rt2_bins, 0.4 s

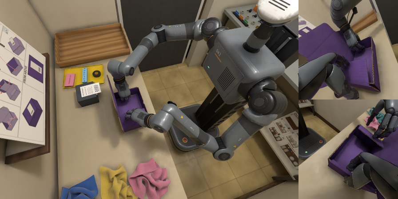R 580 -165 39, -3 -35 -94, -3 94 -35, 5, tips 16 37 122, 25 58 124, 6 60 124, -14 58 120. L 561 53 100, 13 -8 -99, -62 77 -15, 78, tips 17 0 123, 28 -97 125, 6 -93 124, -17 -93 121. Base. Camera 617 345 857, -17 -46 -87, -96 29 4

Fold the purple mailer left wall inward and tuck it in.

0 128 128 128 128 128 128 255 129 128 127 128 128 128 128 128 128 128 128 128 130 128 118 120 130 80 65 128 125 128 128 131 128 128 129 128 128 130 128 128 128 128
